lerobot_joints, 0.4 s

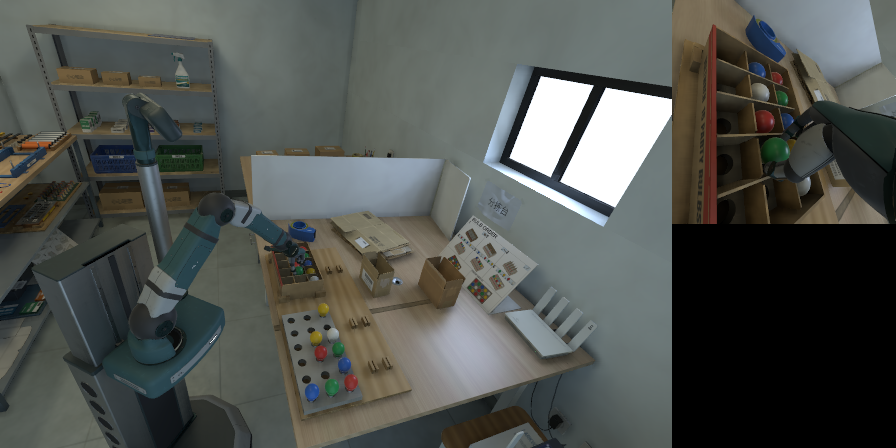R joints -75 36 102 5 -12, 205 593 853, 12 -1 -99, 9 100 0, 25, tips 15 19 124, 15 73 125, 6 45 63. Torso joints 559. Base. Camera 692 -426 1761, -27 82 -51, 93 37 10
{"j1.pos": -75.5, "j2.pos": 35.7, "j3.pos": 101.5, "j4.pos": 5.3, "j5.pos": -11.6, "grip.pos": 26, "thumb_x.pos": 15.1, "thumb_y.pos": 19.0, "thumb_z.pos": 124.5, "index_x.pos": 14.8, "index_y.pos": 72.8, "index_z.pos": 125.5, "middle_x.pos": 6.5, "middle_y.pos": 44.7, "middle_z.pos": 62.6, "t1.pos": 559.2, "forward.pos": 0.0, "left.pos": 0.0, "turn_left.pos": 0.0}

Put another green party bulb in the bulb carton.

{"j1.pos": -75.5, "j2.pos": 36.7, "j3.pos": 101.6, "j4.pos": 4.1, "j5.pos": -11.6, "grip.pos": 10, "thumb_x.pos": 14.1, "thumb_y.pos": 23.3, "thumb_z.pos": 124.1, "index_x.pos": 15.2, "index_y.pos": 68.4, "index_z.pos": 125.0, "middle_x.pos": 6.5, "middle_y.pos": 44.7, "middle_z.pos": 62.5, "t1.pos": 559.3, "forward.pos": -0.1, "left.pos": 0.0, "turn_left.pos": 0.0}
